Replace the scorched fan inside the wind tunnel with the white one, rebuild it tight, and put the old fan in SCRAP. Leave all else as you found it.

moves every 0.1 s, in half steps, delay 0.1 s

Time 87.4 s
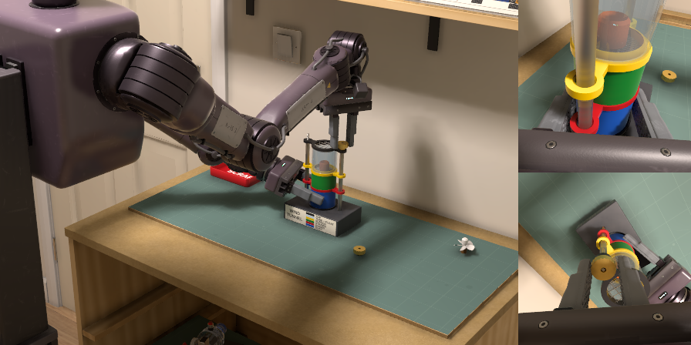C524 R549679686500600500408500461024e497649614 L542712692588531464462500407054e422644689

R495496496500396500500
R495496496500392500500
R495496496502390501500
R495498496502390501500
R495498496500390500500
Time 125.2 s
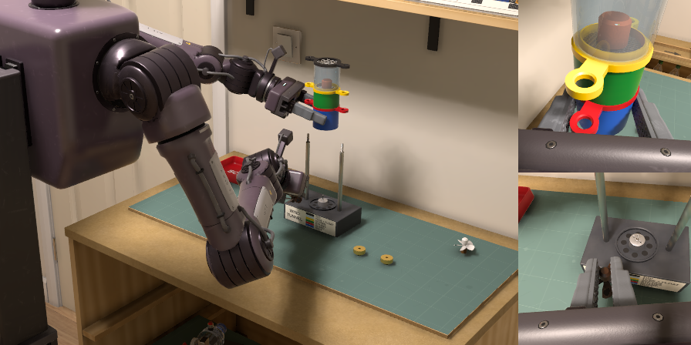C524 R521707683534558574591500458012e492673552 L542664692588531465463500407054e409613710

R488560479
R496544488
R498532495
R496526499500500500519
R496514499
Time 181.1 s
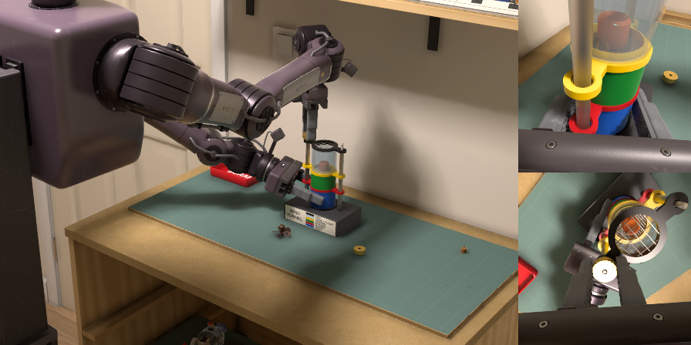C524 R532680700499600500509500400023e495637624 L542712692589531466464500407054e421644690

R495500496500606500500
R494500498500600500510
R496500499500566500500
hold
R496500501500470500500
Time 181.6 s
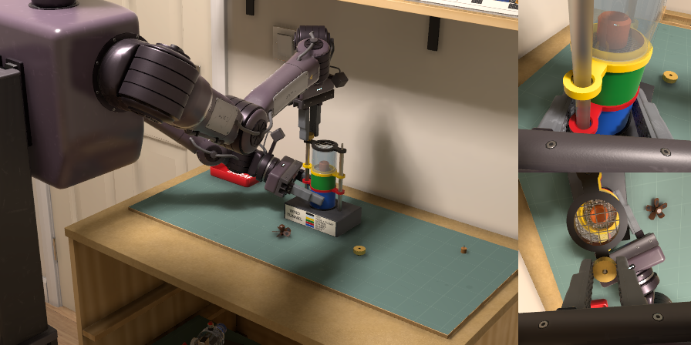C524 R532680700500600500428500430023e492643622 L542712692589531466464500407054e421644690

R496498499500422500500
R499496497500400500500
R499498496500396500500
R498498495500394500500
R497498497502394501500
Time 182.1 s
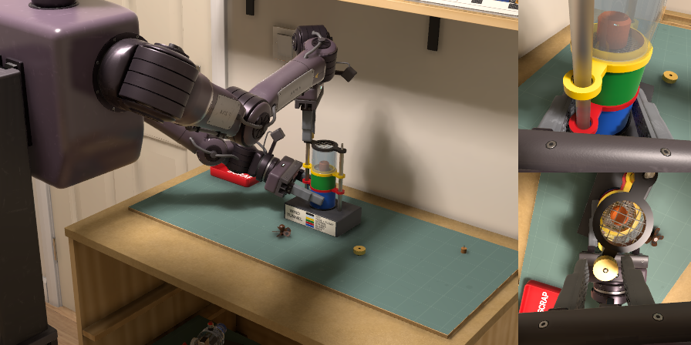C524 R532680700500600500487500401033e494639624 L542712692589531466464500407054e421644690

R497498497502394501500e526462505
R498498495500396500500
R498496495500396500500
R498496495500396500500e525456502
R498498493500394500500
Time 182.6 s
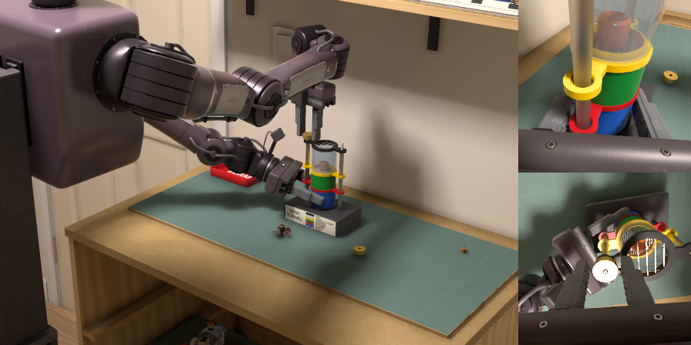C524 R531680701500600500584500446033e500627625 L542712692589531466464500407054e421644690

R498498495500400500482
R498496495500436500500
R498496495500472500500
R496498494499490502500
hold
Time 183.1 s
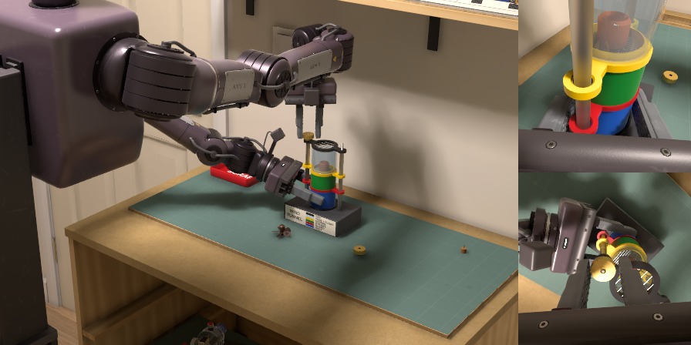C524 R531680701500600500600500505024e503621626 L542712692589531466464500407054e421644690

hold
hold
hold
R500498494500544500500e497518497
R500498494500586500500
R500498494500604500500
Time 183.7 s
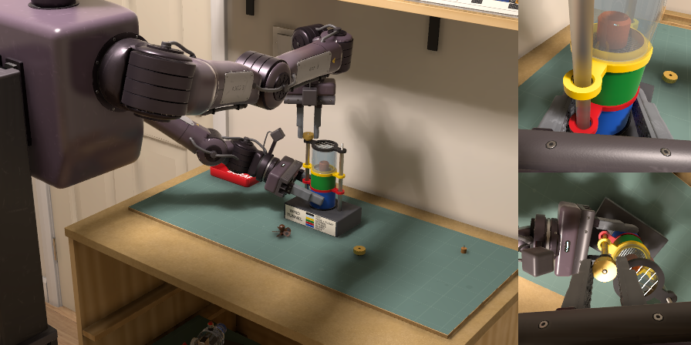C524 R531680700499600499599500485024e502623625 L542712692589531466464500407054e421644690

R498498495501608498500
R498498495501608498500
R498498495500610500500
R498498495500610500500
R498498495500606500500
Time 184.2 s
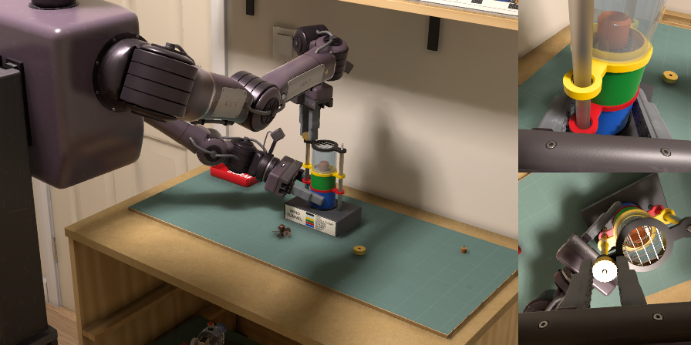C524 R532680700499600500538500408024e497632625 L542712692589531466464500407054e421644690

R497498497498606499500
R497498497498606499500
R497498497500606500500
R496498499500598500510
R496498499500564500500
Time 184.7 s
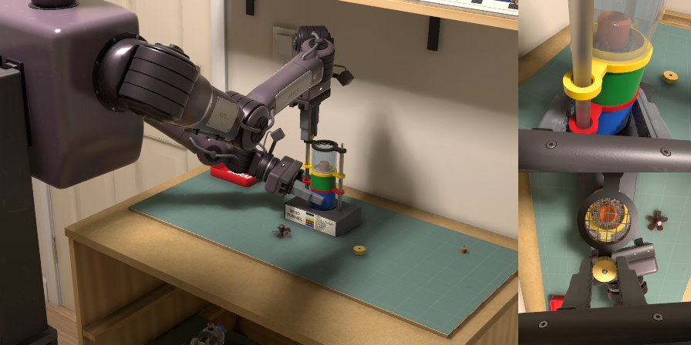C524 R532680700500600500434500425024e492642622 L542712692589531466464500407054e421644690

hold
R498498499500468500500
R498498499500420500500
R497498497500398500500
R497498497500394500500
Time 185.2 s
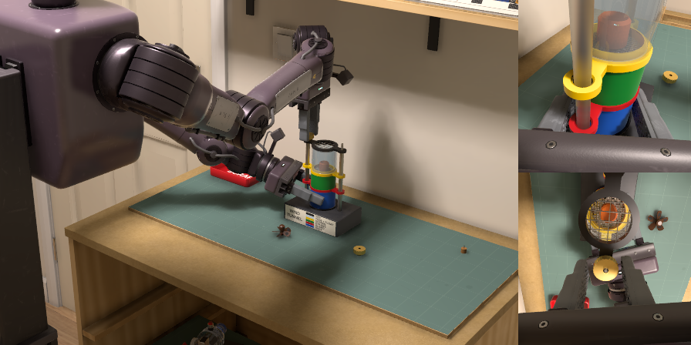C524 R532680700500600500458500409034e492641623 L542712692589531466464500407054e421644690

R497498497502394501500
R498498495502394501500e521468505
R498498495500394500500
R499498496500396500500
R499498496500396500500
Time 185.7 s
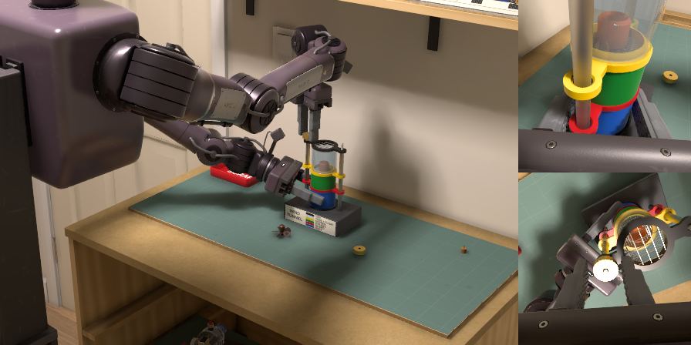C524 R532680701500600500564500423034e498631625 L542712692589531466464500407054e421644690

R498498495500394500500
R496496492500396500500e519464500
R496496494500402500481
R498498495499434502500
hold
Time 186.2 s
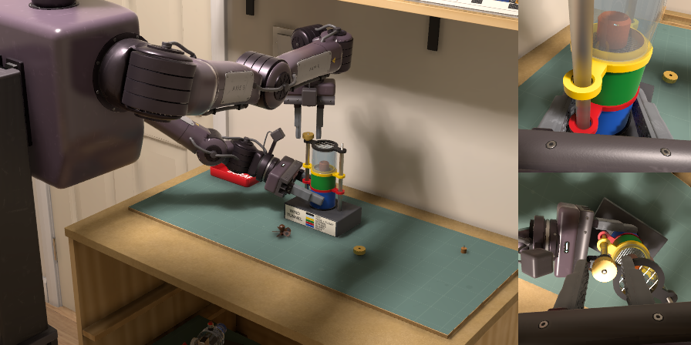C524 R532680700500600500600500498034e502623625 L542712692589531466464500407054e421644690

R496498494502534501500
R499496496501580498500e491530497
R499496496500600500500
R498496495500608500500
R498496495501608498500
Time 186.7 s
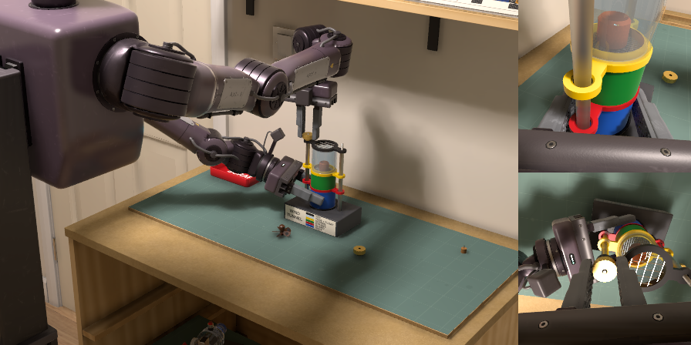C524 R531680700499600500585501447024e501626625 L542712692589531466464500407054e421644690

R498496495501608498500
R498498495500608500500
R496498494500606500500
R495498496500608500500
R497498497500610500500
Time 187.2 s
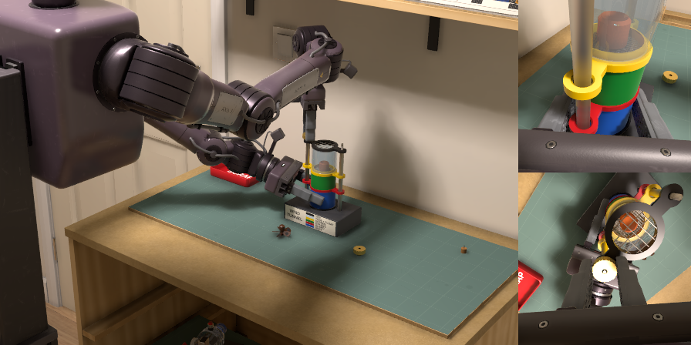C524 R532680700500600500500500400024e495637624 L542712692589531466464500407054e421644690

R497498497500608500500
R497498497500600500500
R499498497500568500500
R499498497500532500500
hold
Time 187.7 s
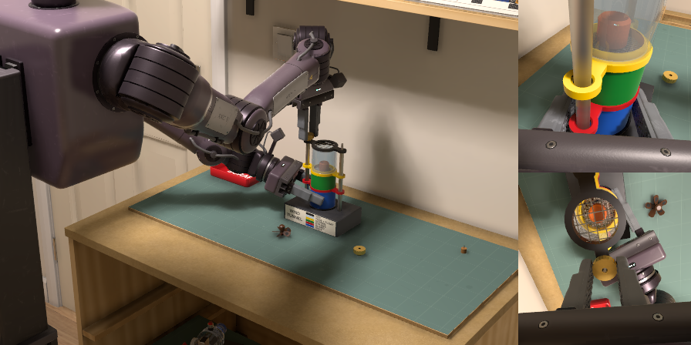C524 R531680700499600500426500432024e491643622 L542712692589531466464500407054e421644690

R499498497500502500500
hold
hold
R499498497500504500510
R499498497500498500500
R499498497500454500500
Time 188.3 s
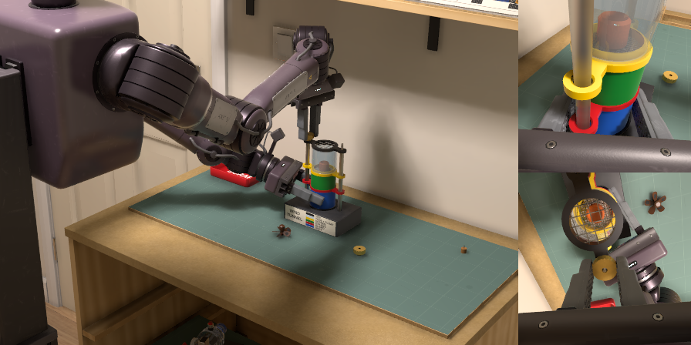C524 R531680700500600500424500435023e491643622 L542712692589531466464500407054e421644690

R499498497500408500500
R499498497500388500500
R499498497500388500500
R498498495500396500500
R498498495502408501482
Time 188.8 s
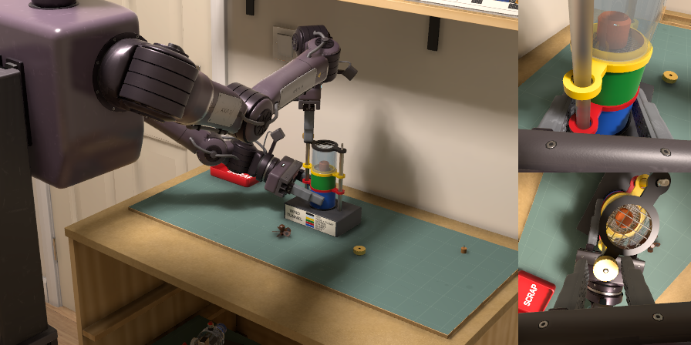C524 R531680700500600500501500400033e494638624 L542712692589531466464500407054e421644690

R498498495502440501500
R498498495500482500500
R497498497500536500500
R497496497500582500500
R497498497500602500500
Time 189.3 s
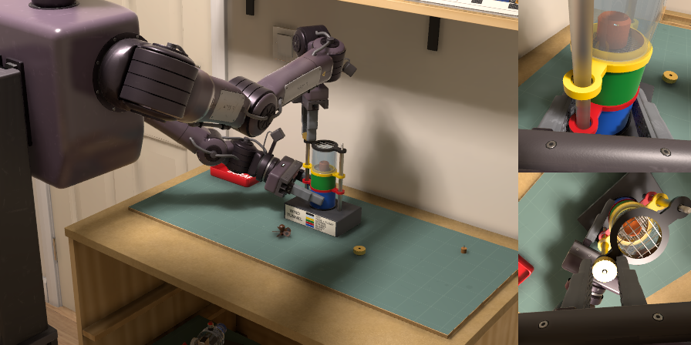C524 R532680700500600500517500401024e496635624 L542712692589531466464500407054e421644690

R497498497500604500500
R497498497500590500500
R496498499500572500500
R497498497500562500500
R499498497500552500500
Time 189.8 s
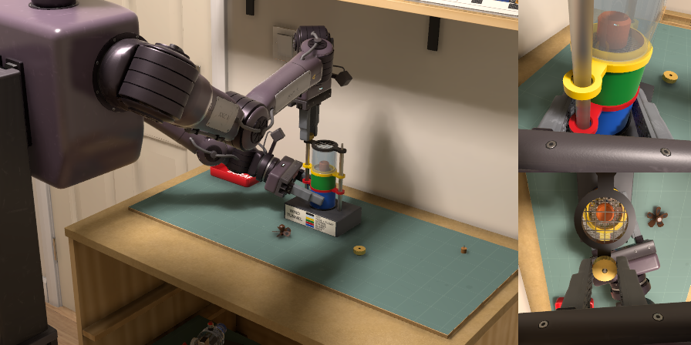C524 R531680700499600500435500424024e492642622 L542712692589531466464500407054e421644690

R499498497500530500500
R499498497500510500500
hold
hold
R499498497500500500517
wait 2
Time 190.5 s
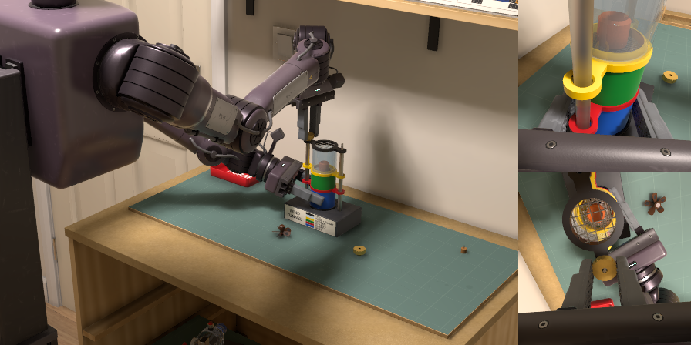C524 R531680700499600500425499434023e492643622 L542712692589531466464500407054e421644690

hold
hold
hold
R497488497
R499468496
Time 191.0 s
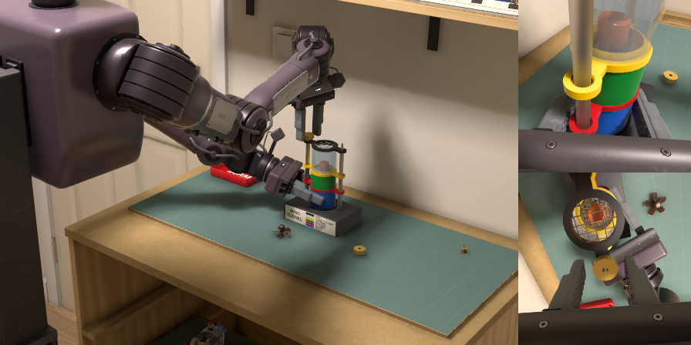C524 R531680700499600500425499434040e492642622 L542712692589531466464500407054e421644690

R513464481501496496500
R536480457505490493500
R558496438507484492500
R571500425510482491500
R574500422510480491500
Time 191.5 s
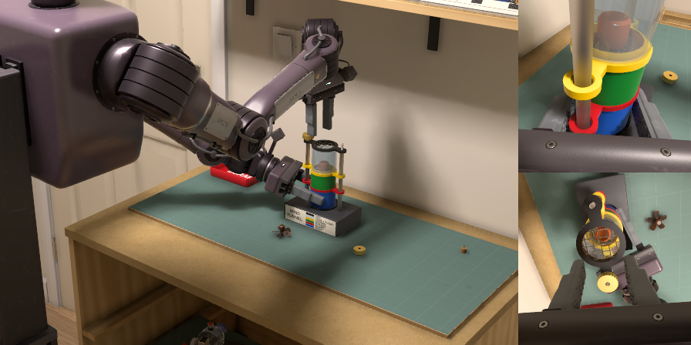C524 R539674692504600503430505429040e492646619 L542712692589531466464500407054e421644690

R574498422510480491500
R567506424508480490500
R557524427505482491500
R538548435501484498500
R510576446492486504500
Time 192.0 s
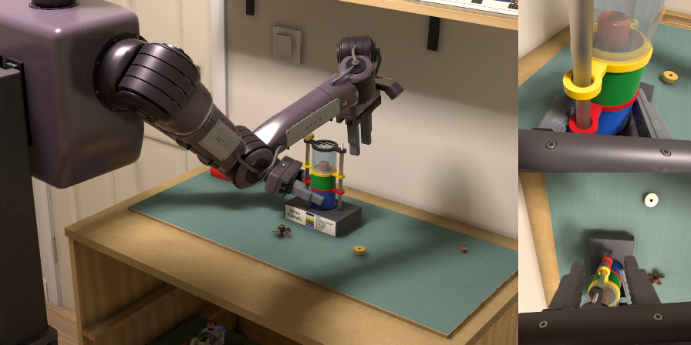C524 R559677672511599513445517418040e494655610 L542712692589531466464500407054e421644690

R489594458489488507500
R484598461489490507500
R486596461489490507500
R486594461489490507500
R487580466491492507500
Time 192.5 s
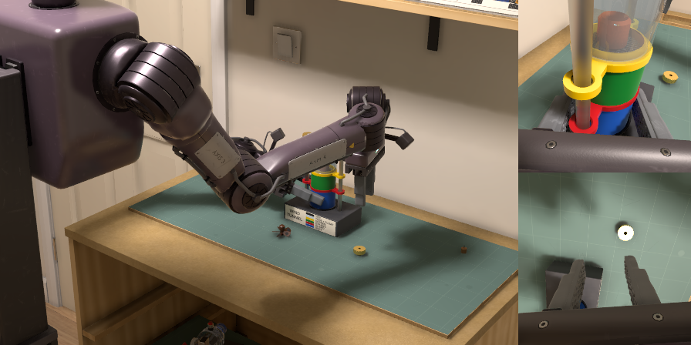C524 R558705658503600504456505411040e494664598 L542712692589531466465500407054e421644690

R490558475494494504500
R493534485497496503500
hold
hold
hold
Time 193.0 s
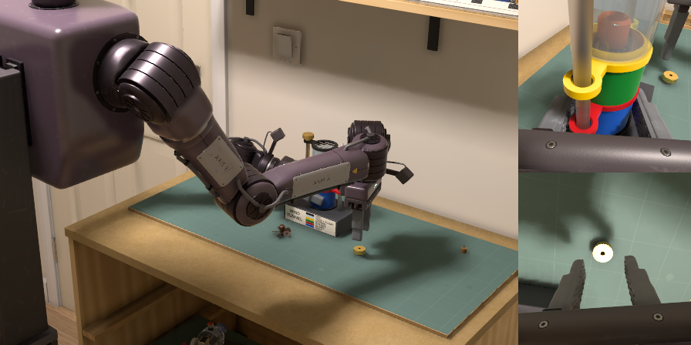C524 R557716653499600500459500409040e495665595 L542712692589531466465500407054e421644690

hold
hold
R497496501
R497496503
hold
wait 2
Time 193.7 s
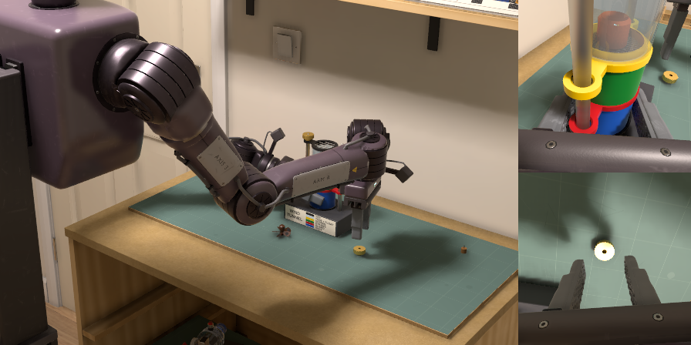C524 R556716654499600500459500409040e495665595 L542712692589531466465500407054e421644690

R499514497
R499528497
R497534497
R496532499
R496530499
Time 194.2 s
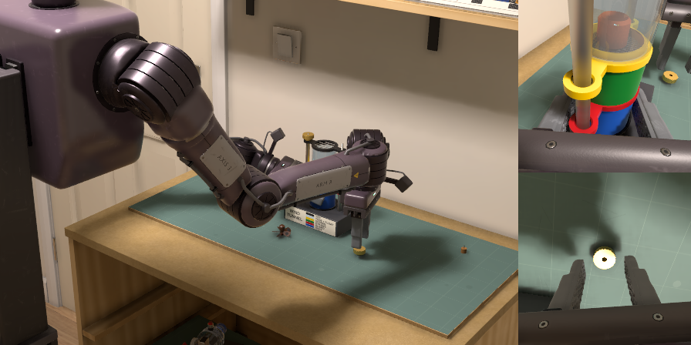C524 R556722654499600500459500409040e497665593 L542712692589531466465500407054e421644690

R499526497501500498500
R499516497
hold
hold
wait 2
R497496501
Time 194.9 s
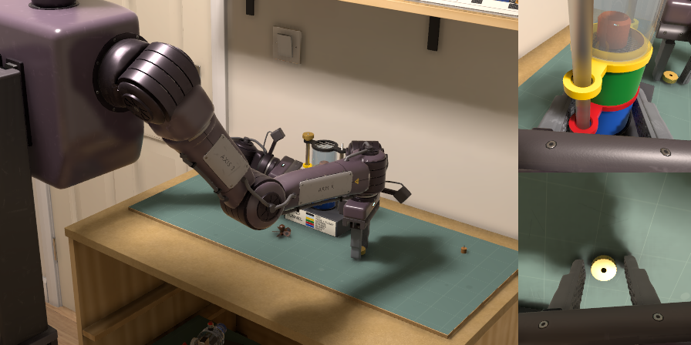C524 R556727654500600500459500409040e498665590 L542712692589531466465500407054e421644690

hold
hold
hold
R498498499500500500475
hold
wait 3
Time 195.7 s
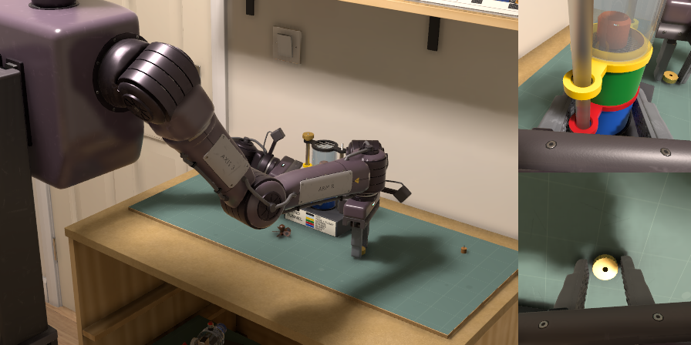C524 R557727654500600500459500409026e499665591 L542712692589531466465500407054e421644690

hold
R499488497
R499472497
R497460501
R497456503500498500500
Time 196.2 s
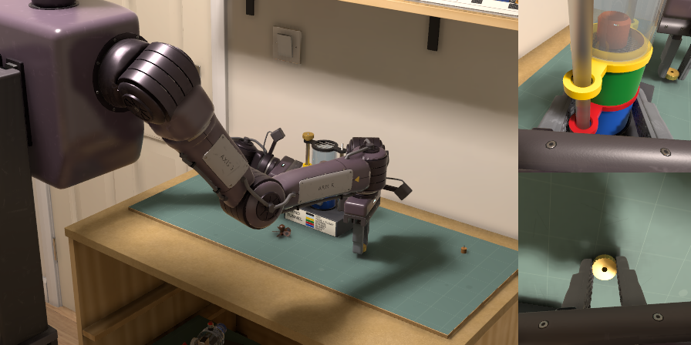C524 R557723654500600500459500409024e497665592 L542712692589531466464500407054e421644690

R500448506501490498500
R503436516502482494500
R507422523505472491500
R508410530505464491500
R508402532506462489500
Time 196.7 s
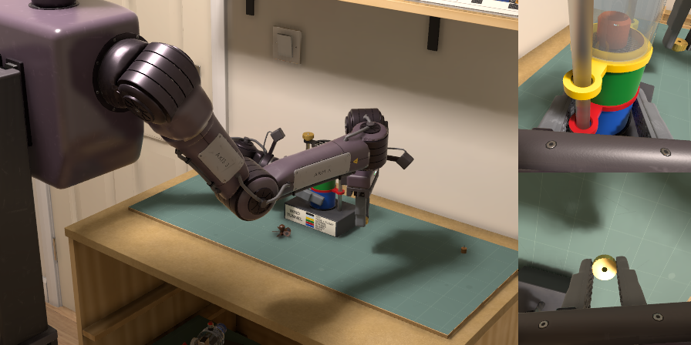C524 R558708658504600503472504404024e495663598 L542712692589531466464500407054e421644690

R509398535506460489500
R509400535506458489500
R506402536506458489500e510460539
R500418536503452492500e508464530
R490446535498442495500e511468523
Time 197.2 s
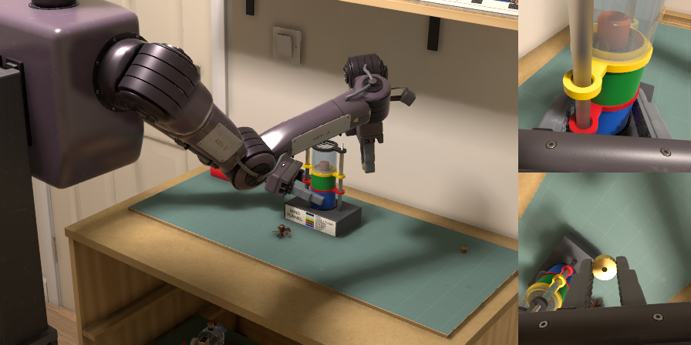C524 R561681668511599512512510401024e495654611 L542712692589531466464500407054e421644690

R480472533494436498500e511474517
R474488531491434501500e511472517
R473498529489434500500
R474500527489434500500
R472500526489434502500e519468511
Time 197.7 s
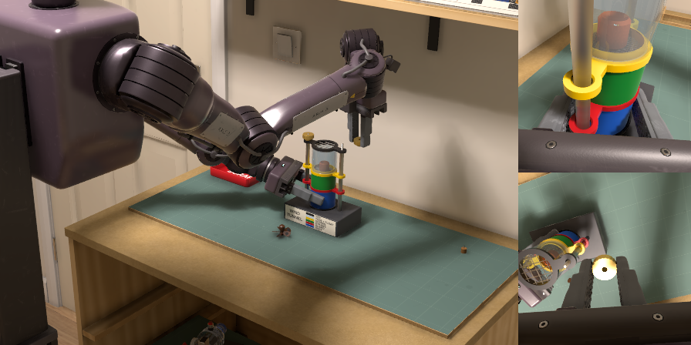C524 R556674677505599510566504425024e496646617 L542712692589531466465500407054e421644690

R472498526489434502500e522466510
R474498525491438501500e526458509
R478498520491448501500
R485498512493466502500
R493498502497486501500
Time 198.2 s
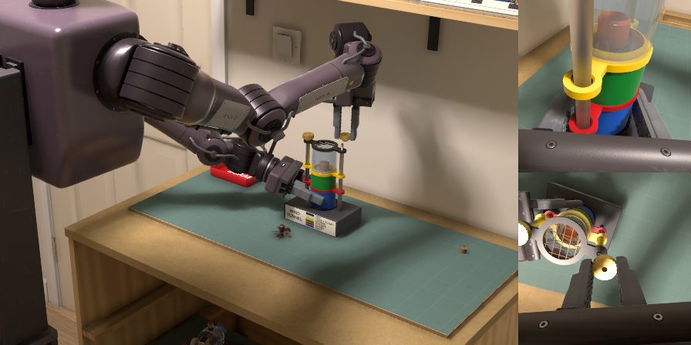C524 R550674685500600501597500475024e500637621 L542712692589531466464500407054e421644690

hold
hold
hold
hold
R495498496
R494498494
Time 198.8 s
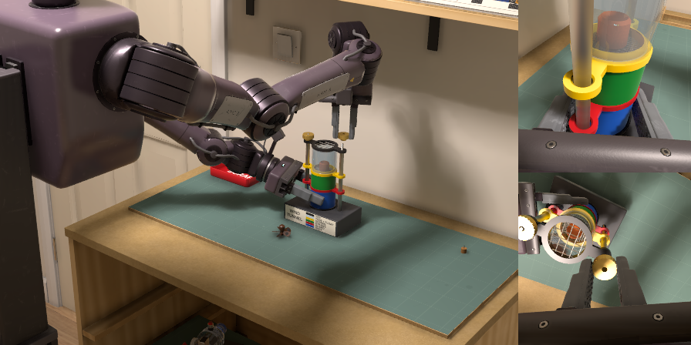C524 R549674686500600500598500481024e501635621 L542712692589531466464500407054e421644690

hold
hold
hold
R497500497
R495504496
R496504494
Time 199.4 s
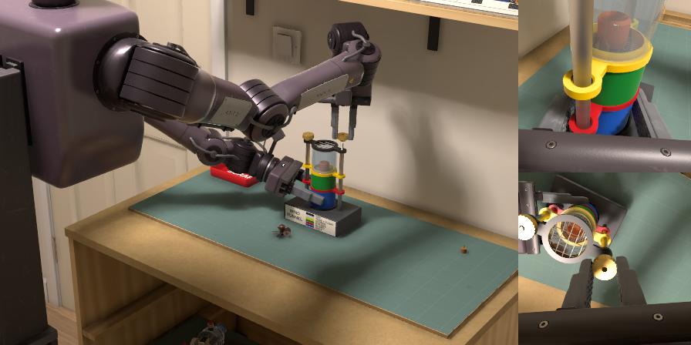C524 R549675685500600500598500481024e500636621 L542712692589531466464500407054e421644690

R495504496
R497504497
R497506497
R495504496
R495506496
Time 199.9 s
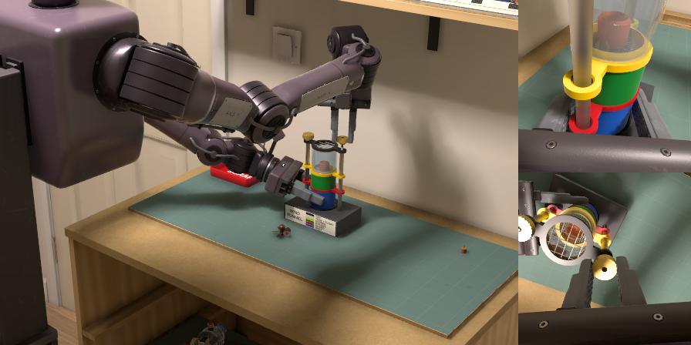C524 R549676685500600499598500481023e501636621 L542712692589531466464500407054e421644690

R497504497
hold
hold
R497500497
R497506497
R497508497
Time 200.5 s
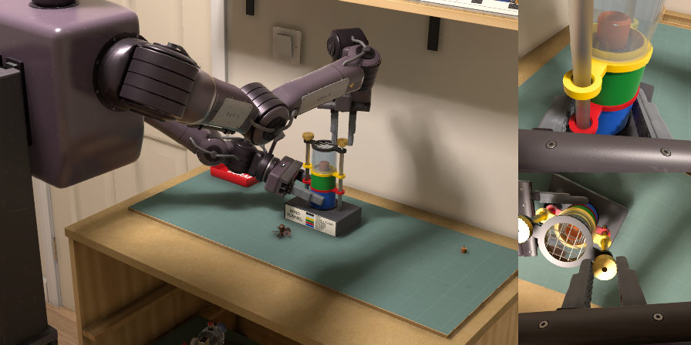C524 R549678685500600499598500481023e501637620 L542712692589531466464500407054e421644690

R496506499500506500500
R496502499501542498500
R496504499501582498500
R496502499501602498500
R496502499501608498500
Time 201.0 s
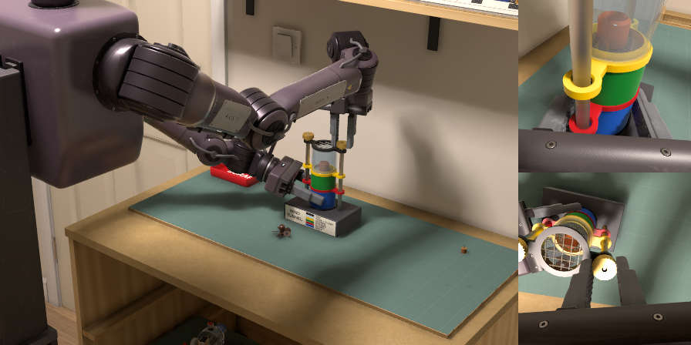C524 R549679685500600500587500451023e500640619 L542712692589531466464500407054e421644689

R496502499500610500500
R496502499500610500500
R496502499500610500500
R496502499500610500500
R496502499500610500500
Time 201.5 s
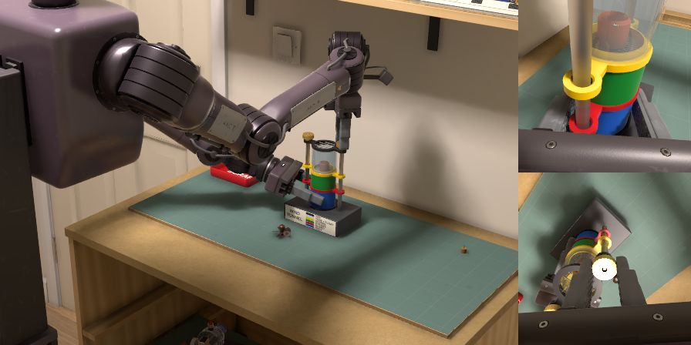C524 R549679685500600500502500400023e497646617 L542712692589531466464500407054e421644690

R497502497500610500500
R497502497498608499500
R497502497498610499500
R497502497500610500500
R497502497500602500510
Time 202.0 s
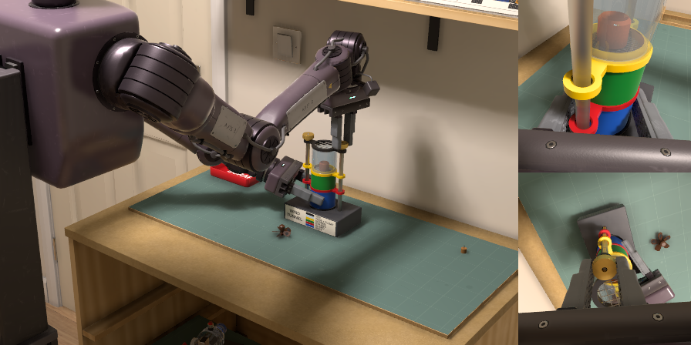C524 R549679685500600500410500457023e497649614 L542712692589531466464500407054e421644690

R497502497500570500500
R497502497500526500500
R497502497500466500500
R496500499500418500500
R496498499500398500500
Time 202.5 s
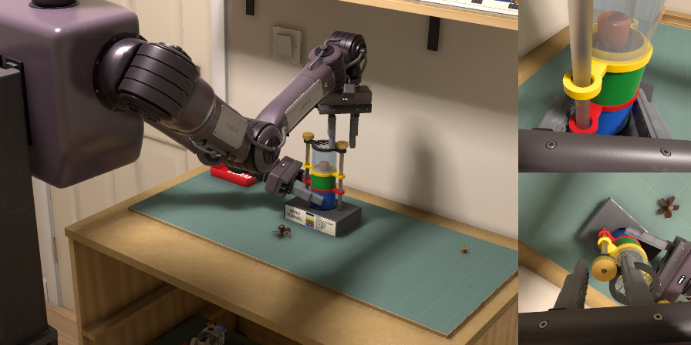C524 R549680685500600500401500485033e498649613 L542712692589531466464500407054e421644690

R499498497500394500500
R499498497500392500500
R499498497500392500500
R499498497500392500500
R497498497500392500500
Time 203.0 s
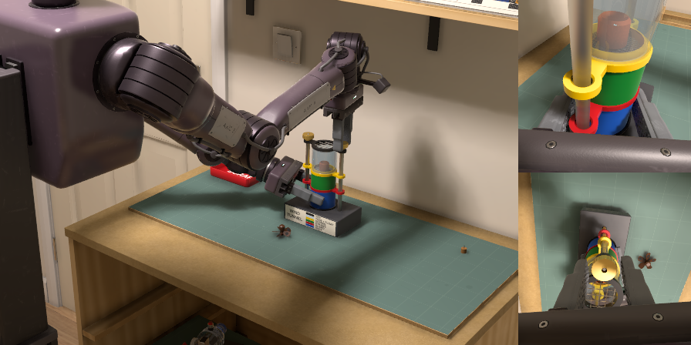C524 R549680685500600500462500408033e497648615 L542712692589531466464500407054e421644690

R496498499500394500500
R498498499500394500500e514478509
R499498497499392502500
R497498497499392502500
R497498497502392501500
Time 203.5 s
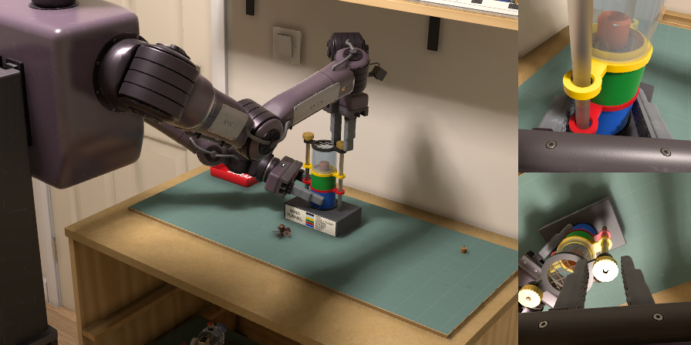C524 R549680685500600499560500420033e498643618 L542712692589531466464500407054e421644690

R497498497502400501482
R497498497500434500500
R497498497500470500500
R498498495
R498496495
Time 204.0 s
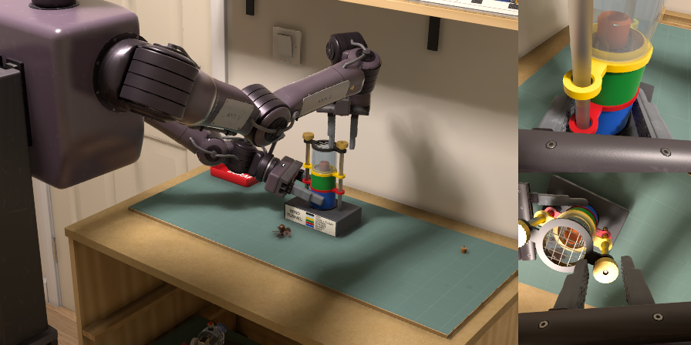C524 R549680686500600500598500482033e501637620 L542712692589531466464500407054e421644690

hold
hold
hold
hold
R498498495500544500500
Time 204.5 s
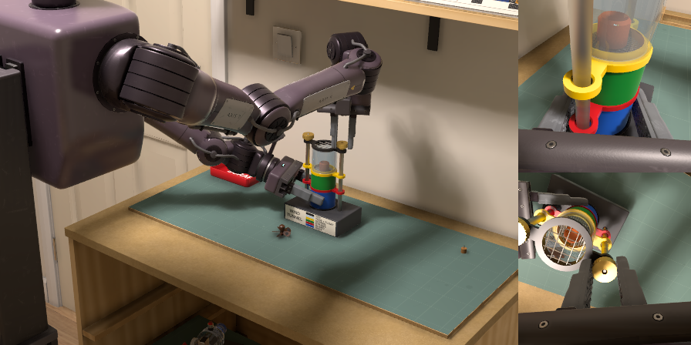C524 R549680685500600500598500482024e502637620 L542712692589531466464500407054e421644690

R496498494500588500500
R496496494498604499500
R496496494498608499500
R496496494500608500500
R495496496500608500500
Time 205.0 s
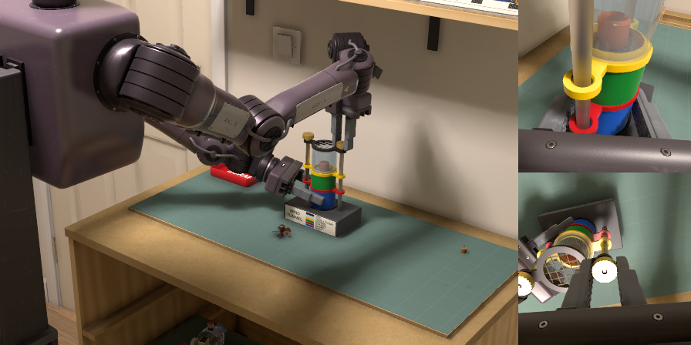C524 R549680685500600500551500414024e498644618 L542712692589531466464500407054e421644690

R495496496498608499500
R495496496498608499500
R495496496500608500500
R495496496500610500500
R495496496498610499500
